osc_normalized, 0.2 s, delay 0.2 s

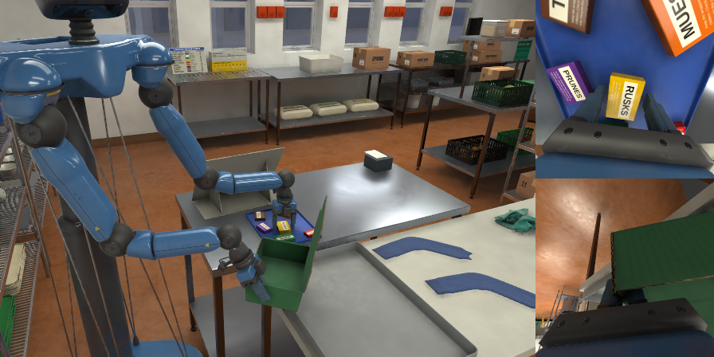R 587 34 83, 48 12 -87, -25 97 0, 13. L 440 514 20, 0 0 -100, 79 61 -1, 69. Base. Camera 1000 -836 927, -39 82 -42, 90 43 2

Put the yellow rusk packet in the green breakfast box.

[0.000, 0.000, 0.000, 0.000, 0.000, 0.000, 0.84, 0.000, 0.000, 0.000, 0.000, 0.000, 0.000, 0.05, 0.000, 0.000, 0.000]
